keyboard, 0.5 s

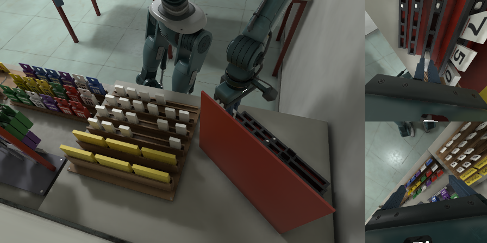R -389 320 654, 0 100 0, 65 0 -76, 110. L 119 538 389, 0 100 1, -80 1 -60, 10. Base. Camera 695, -4 84 55, 100 4 0

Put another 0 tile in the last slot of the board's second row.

L> f9 s1 x10
